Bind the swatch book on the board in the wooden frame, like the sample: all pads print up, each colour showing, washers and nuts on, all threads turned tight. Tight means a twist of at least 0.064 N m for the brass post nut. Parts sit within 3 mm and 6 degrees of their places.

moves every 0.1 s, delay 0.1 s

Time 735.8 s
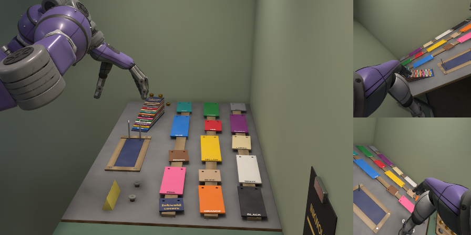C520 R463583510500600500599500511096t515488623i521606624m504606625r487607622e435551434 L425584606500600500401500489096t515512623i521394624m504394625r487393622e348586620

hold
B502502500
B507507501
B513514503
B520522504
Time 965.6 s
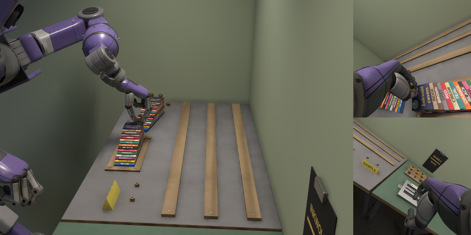C520 R423610420500600500600500493016t517525607i517569608m506544574r490540566e327579414 L468621566502600500404502474006t516463624i524441626m506442625r490459564e424554630

L501499500500507500500t500486495i498510497r500500497
L501499500500507500500
L500500500500507500500r500500497
L500500500500507500500
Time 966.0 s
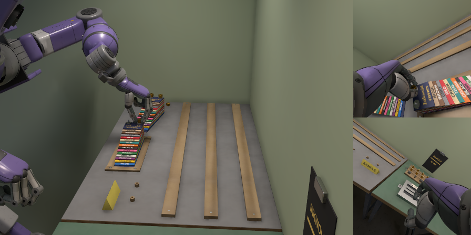C520 R423610420500600500600500493016t517525607i517569608m506544574r490540566e327579414 L468621566501600500401501484007t516464624i525441626m506442625r490459560e422555633

L500500500500507500500
L500500500500506500500r500499498
L500500500500506500500
L500499500500507500500
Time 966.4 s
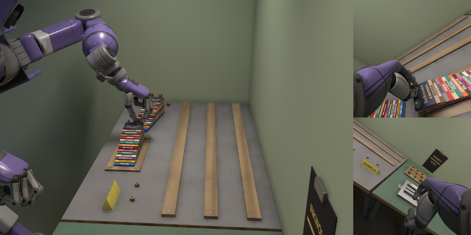C520 R423610420500600500600500493016t517525607i517569608m506544574r490540566e327579414 L468621566501600500400501493006t516464624i525442626m506442625r490459558e420556635

L500499500500507500500r500499499
L500500500500506500500
L500500500500504500500
hold
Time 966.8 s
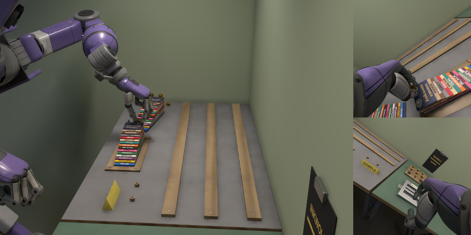C520 R423610420500600500600500493016t517525607i517569608m506544574r490540566e327579414 L468621566501600500400501503006t516463624i525442626m506442625r490458557e418557637

hold
L500499500500503500500
L500499500500506500500
L500500500500507500500e495498504
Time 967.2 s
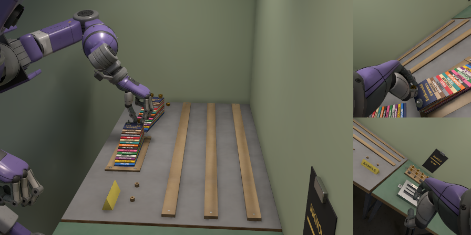C520 R423610420500600500600500493016t517525607i517569608m506544574r490540566e327579414 L468621566501600500400501506006t516463624i525442626m506442625r490458556e418557638

L500500500500507500500
L499499500500507500500
L500499500500507500500
hold
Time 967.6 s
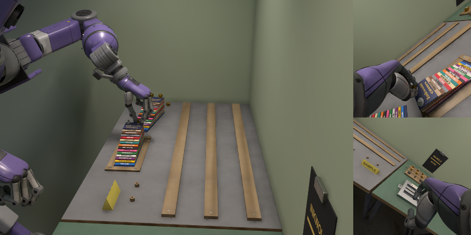C520 R423610420500600500600500493016t517525607i517569608m506544574r490540566e327579414 L468621567501600500401501517005t516463624i525442626m506443625r490458556e416557640

L500500500
hold
hold
L500500500500496500500t499493498i499505498m500502499
L501500499500491500500t500501500i500501500m500501500
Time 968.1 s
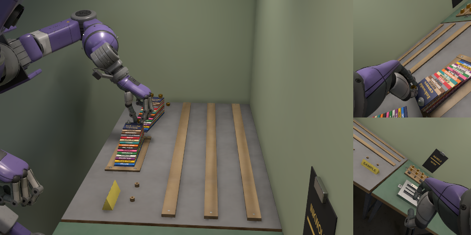C520 R423610420500600500600500493016t517525607i517569608m506544574r490540566e327579414 L468621567501600500402501518005t516463624i525442626m506443625r490458556e415558640

L501500499500484500500i500499500m500499500
L500500499500477500500t500501500i500498500m500498500
L500500500500477500500t500501500i500497500m500497500e516493482
L500500500500482500500t500502500i500497500m500497500
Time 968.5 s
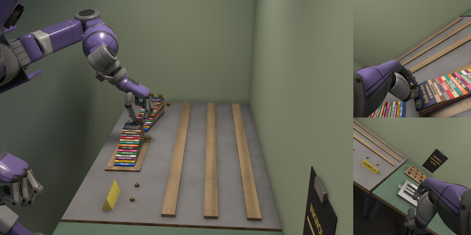C520 R423610420500600500600500493016t517525607i517569608m506544574r490540566e327579414 L469621566502600500400502492010t516466625i525440626m506441625r490458556e419557636

L500500500500490500500t500504500i499495500m500495500r500501503
Lt500504499i499497499m500497500r500501505
Lm500498500r500501505
Lt499501500r500501506
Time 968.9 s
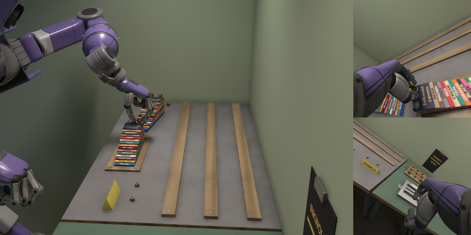C520 R423610420500600500600500493016t517525607i517569608m506544574r490540566e327579414 L469621566502600500402502479018t516470624i524436625m506437625r490459560e423555632

Lr500501505
hold
Lt500498500i500501500m500502500
L500500499t500495500i500504500m500504500
Lm500504500
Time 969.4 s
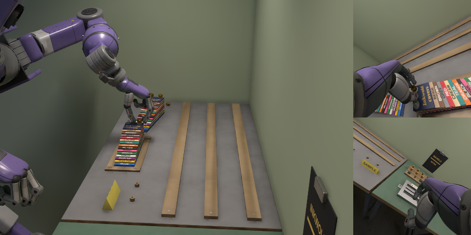C520 R423610420500600500600500493016t517525607i517569608m506544574r490540566e327579414 L469621566502600500402502480018t515470624i524436625m506437625r490460566e423555632

L500500499t500496500i500504500m500505500
Lt500496500i500504500m500505500
Lt500501500i500504500m500499500
Lt500501500i500504501m500499500
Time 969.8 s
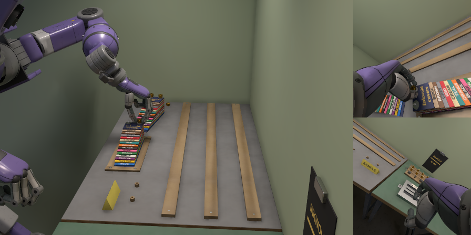C520 R423610420500600500600500493016t517525607i517569608m506544574r490540566e327579414 L469621566502600500402502480010t515466625i524441625m506441626r490460566e423555632

L499500500500502500500t501489496i499503498m500506497r500500499
L499500500500505500500t502479493i498508497m500511496r500500497
L500500500500507500500t501485496i498505497m500508497
L500499500500507500500t501485495i498506497m499509496r500500497
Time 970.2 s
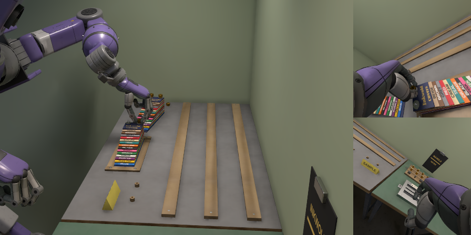C520 R423610420500600500600500493016t517525607i517569608m506544574r490540566e327579414 L468621566502600500401502484007t516464624i524442625m507441625r490460564e422555633

L500499500500506500500t501482493i498508497m499511495r500500497
L500500501500506500500t501481493
L500500501500507500500m500512495r500500497
L500499500500507500500t500481493r500499497
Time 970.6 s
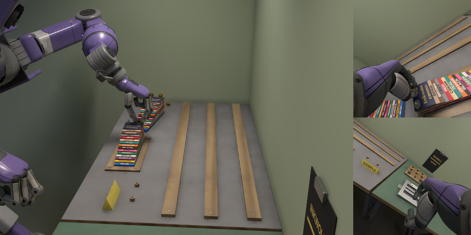C520 R423610420500600500600500493016t517525607i517569608m506544574r490540566e327579414 L468621566501600500400502493006t516463624i523443625m506441625r490460561e420556635

L500500500500507500500
L500500500500506500500
Lr500499498
hold
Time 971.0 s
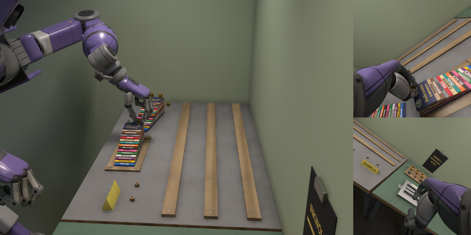C520 R423610420500600500600500493016t517525607i517569608m506544574r490540566e327579414 L468621566502600500400502503006t516463624i524442625m507442626r490459558e418557637

hold
L500500500500503500500e498498501
L500500500500505500500e496497503
L500500500500506500500t499481492r500499499
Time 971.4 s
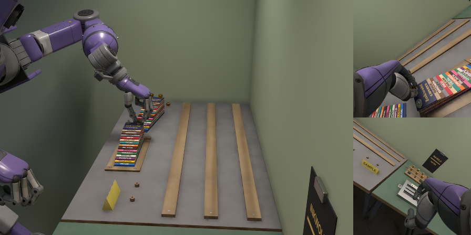C520 R423610420500600500600500493016t517525607i517569608m506544574r490540566e327578414 L469621566502600500400502506006t516464624i524442625m507442625r490458556e418557638

L500500499500506500500
L500500499500506500500
L500500500499506500500
L500499500499506500500t499480492m499511494
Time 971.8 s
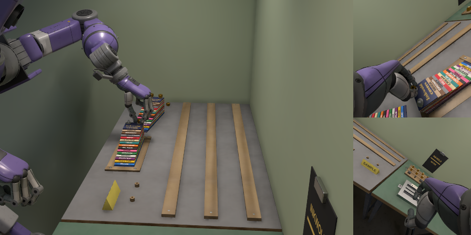C520 R423610420500600500600500493016t517525607i517569608m506544574r490540566e327579414 L469621566502600500401502515006t516463624i524442625m507443625r490457555e416557639

L500499500500505500500t499478491i498509496
L500500499500504500500
hold
L500499500500500500500t499477490i498510496m499511494
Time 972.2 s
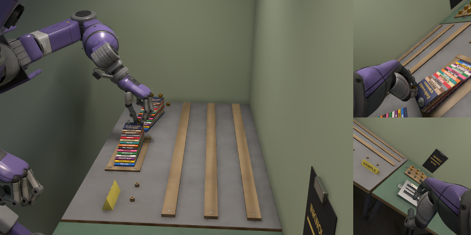C520 R423610420500600500600500493016t517525607i517569608m506544574r490540566e327579414 L469621566502600500402502521005t516463624i523442625m506443625r490457555e415558640

Lt500475489i498512496m499513494
Lt500473488m499513493
hold
Lt499480492i498509497m499510495
Lt500493498i499503499m500504499
Lt500501500i500499500m500499500
Lt500502500
Li500498499m500498499
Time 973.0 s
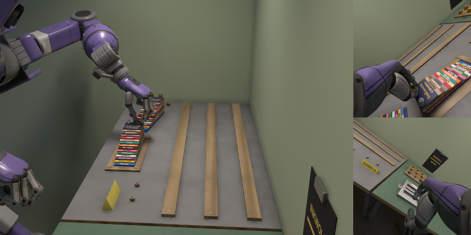C520 R423610420500600500600500493016t517525607i517569608m506544574r490540566e327579414 L469621566502600500402502521008t516465624i524440625m506442625r490457555e415558641

Lt500502500i500498500m500498500
Lt499505500i500494500m500493500r500501502
Lt499508500i500493500m500491500r500501505
Li500495500r500503506
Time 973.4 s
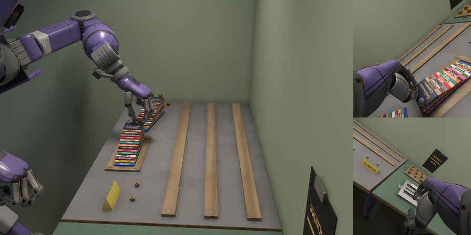C520 R423610420500600500600500493016t517525607i517569608m506544574r490540566e327579414 L469621566502600500402502521016t516468624i524436625m506437625r490457556e415558640

Lm500497500r500502507
Lr500501505
Lr500500504
L500498500
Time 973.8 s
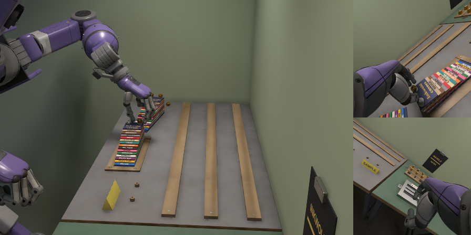C520 R423610420500600500600500493016t517525607i517569608m506544574r490540566e327579414 L469621566502600500402502521026t515473624i524433625m506432625r490460564e415558640

L500493501
L501487504r500500501
L504485518
L508486533500499500500e477511518
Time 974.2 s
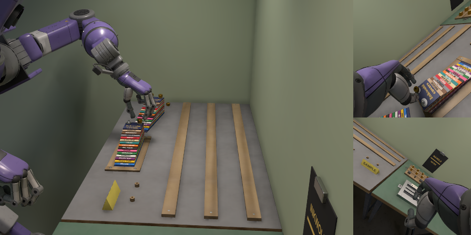C520 R423610420500600500600500493016t517525607i517569608m506544574r490540566e327579414 L469617568502600500402502521026t515474624i524433625m506432625r490460566e414557641

L511491547500495500500
L512498554500489501500
L512500555500482500500
L513500556500476500500
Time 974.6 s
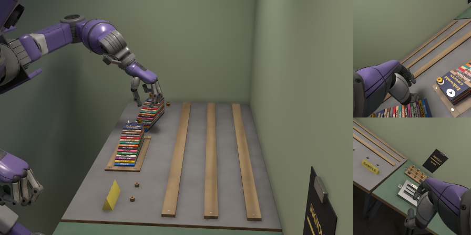C520 R423610420500600500600500493016t517525607i517569608m506544574r490540566e327579414 L473614588501600499400501510026t515474624i524433625m506432625r490460566e403563649

L513500556501473500500e487503506
L513500555501473501500
L514500556500473500500
L514501556500473500500
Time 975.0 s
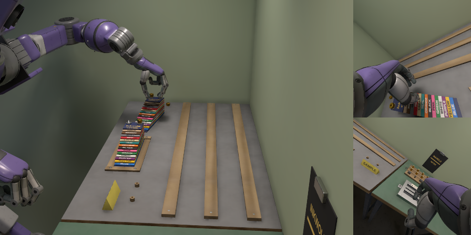C520 R423610420500600500600500493016t517525607i517569608m506544574r490540566e327579414 L479614612501600500404501471026t515474624i524433625m506432625r490460566e396565653

L513500555501473500500
L513499554501473500500
L513501554500474500500e508495496
L513505555500474500500
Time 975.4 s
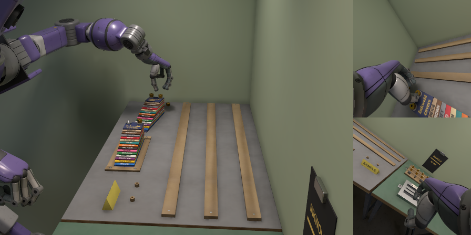C520 R423610420500600500600500493016t517525607i517569608m506544574r490540566e327579414 L484614635500600500423500436026t515474624i524433625m506432625r490460566e396567653

L512516549501479500500
L510528539501485500500
L507535523501492500500
L503535508
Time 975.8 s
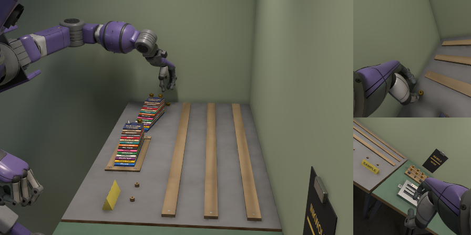C520 R423610420500600500600500493016t517525607i517569608m506544574r490540566e327578414 L489622655500600499443499417026t515474624i524433625m506432625r490460566e400566651

L500528501
L500517500
L500509499
hold
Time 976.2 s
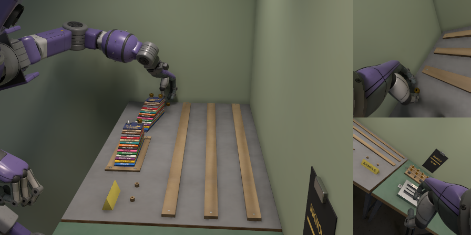C520 R423610420500600500600500493016t517525607i517569608m506544574r490540566e327578414 L489633656500600500444500417026t515474624i524433625m506432625r490460566e402569650

hold
hold
hold
L501504500
L501509500
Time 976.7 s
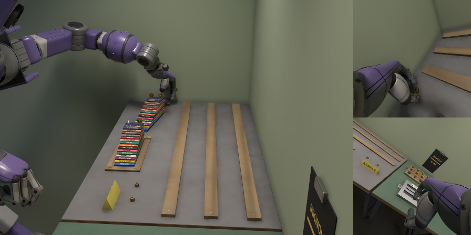C520 R423610420500600500600500493016t517525607i517569608m506544574r490540566e327578414 L489633655500600500444500417026t515474624i524433625m506432625r490460566e402570650

L501511500
L500509500e503499499
L500505500
hold
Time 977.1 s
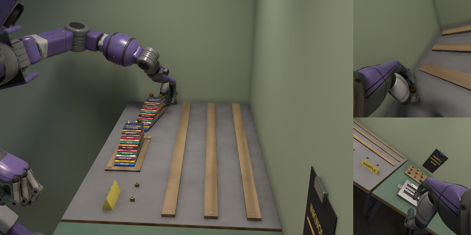C520 R423610420500600500600500493016t517525607i517569608m506544574r490540566e327578414 L489637655500600500444500417026t515474624i524433625m506432625r490460566e403570650

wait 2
Lt500496500i500504500m500505500
hold
Lt500496500i500504500m500505500
Lt500496500i500505500m500505500
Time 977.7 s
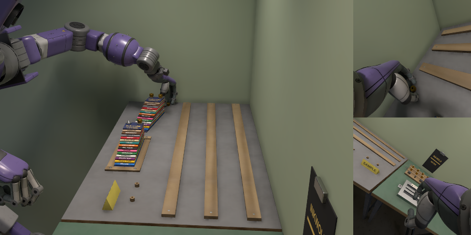C520 R423610420500600500600500493016t517525607i517569608m506544574r490540566e327578414 L489637655500600500444500417020t515471624i524435625m506436625r490460566e403570650

Lm500505500
Lt500497500i500505500m500505500
Lt500496500i500505500m500505500
Li500505500m500501500
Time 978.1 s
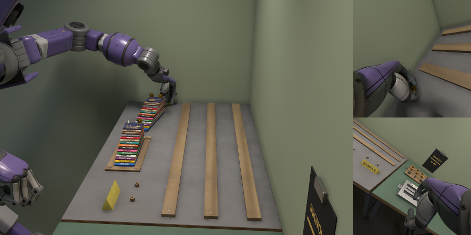C520 R423610420500600500600500493016t517525607i517569608m506544574r490540566e327578414 L489637655500600500444500417012t515468624i524440625m506441625r490460566e403570650

Lt500501500i500505500m500499500
Lt500498499i499501499m500502499
Lt500494498i499502499m500505498r500500499
Lt501489497i499502498m500506498r500500497
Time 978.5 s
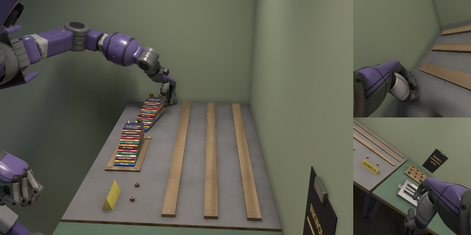C520 R423610420500600500600500493016t517525607i517569608m506544574r490540566e327578414 L489637655500600500444500417010t515468625i524445626m506442626r490460566e403570650

L500499500i499503499m500504499
L500496500t500491498r500500497
L500492500i499504499m500505498r500500497
L500489500
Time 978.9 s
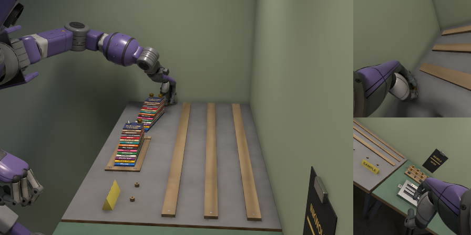C520 R423610420500600500600500493016t517525607i517569608m506544574r490540566e327578414 L489637656500600500444500417007t516466624i524443625m507443626r490460563e403570650

L500480499r500500497
L500468499r500500497
L499460494500497500500t500491497
L495459486500494500500r500499497
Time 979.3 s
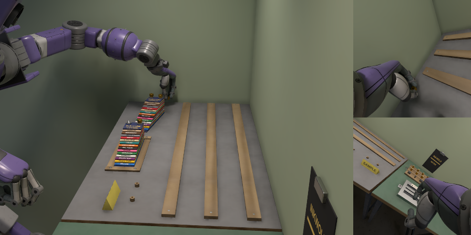C520 R423610420500600500600500493016t517525607i517569608m506544574r490540566e327578414 L489628655500600500444500417007t515466624i524444625m507443626r490460560e402568651

L491467473500489500500t500490497i499505498m499506497e506486495
L487481459500484500500t500489497m499507497e513485491
L484493450500481501500r500499499
L484499449500481501500
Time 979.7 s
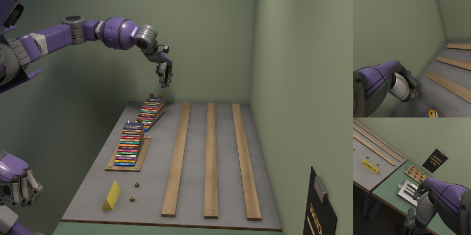C520 R423610420500600500600500493016t517525607i517569608m506544574r490540566e327578414 L486615644501600500457500410007t515466624i524444625m506443625r490459557e404563649

L484501449500481501500r500498499
L483501449500480501500e527491479
L483501447500480501500e529490475
L483501448500480501500e528487472
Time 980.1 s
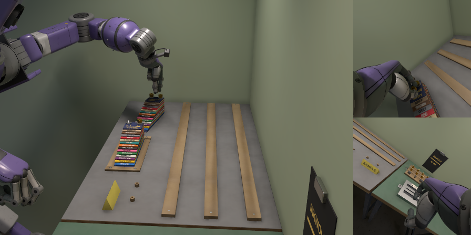C520 R423610420500600500600500493016t517525607i517569608m506544574r490540566e327578414 L479614623500600500484500401006t515466624i524444625m506444626r490457556e414560642

L483501447499480501500e527480467
L483501448499480500500e526478463
L483501449500480500500e523479462
L483501448500480501500e522484461
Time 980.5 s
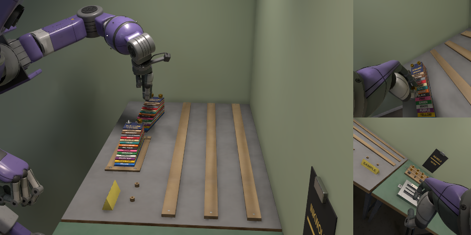C520 R423610420500600500600500493016t517525607i517569608m506544574r490540566e327579414 L472614601501600500512500401006t515466624i524444625m506444626r490457556e425552629

L483501448499482501500e518478456
L483501448499486501500e508454440
L485501455500491501500e498445432
L488500462500495500500e494457439
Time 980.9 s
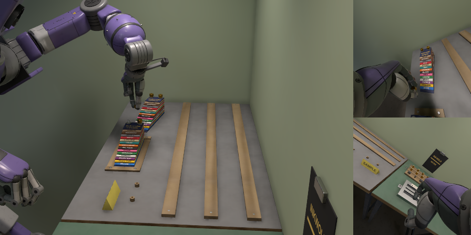C520 R423610420500600500600500493016t517525607i517569608m506544574r490540566e327579414 L464615580500600500536500407006t515466624i524444625m506444626r490457556e432540609

L491503472e496478458
L495507484e498491476
L498507493e500498488
hold
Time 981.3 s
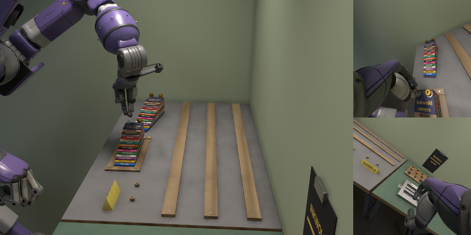C520 R423610420500600500600500493016t517525607i517569608m506544574r490540566e327578414 L460616567500600501540501408006t515466624i524444625m506444626r490457556e430528589

hold
hold
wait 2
L500503500
L500505501
